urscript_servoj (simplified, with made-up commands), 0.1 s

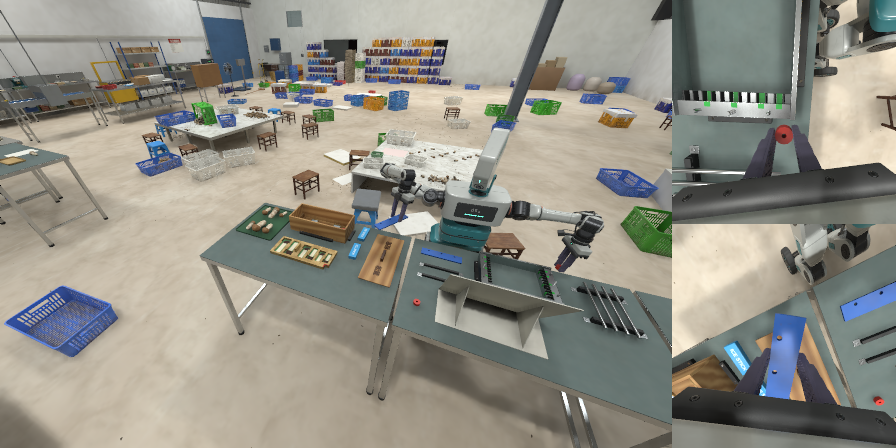R joints 47 116 -10 128 -58 104 -112, 249 -413 175, 12 -9 -99, 63 77 1, 49. L joints 139 91 -115 122 -77 111 -51, 308 412 83, 0 -1 -100, -100 -10 0, 30. Torso joints 260. Base. Camera 1478 -373 1007, -76 -25 -59, -31 95 -1
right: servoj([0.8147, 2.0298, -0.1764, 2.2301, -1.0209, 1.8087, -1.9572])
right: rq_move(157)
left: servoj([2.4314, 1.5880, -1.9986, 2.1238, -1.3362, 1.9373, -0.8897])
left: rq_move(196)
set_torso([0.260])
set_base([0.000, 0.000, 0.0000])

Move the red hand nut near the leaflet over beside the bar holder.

right: servoj([0.9769, 2.0906, -0.4362, 2.2675, -1.0800, 1.7258, -2.2116])
right: rq_move(178)
left: servoj([2.3976, 1.6868, -2.0293, 2.0826, -1.4661, 1.9331, -0.7865])
left: rq_move(215)
set_base([0.000, 0.000, 0.0004])
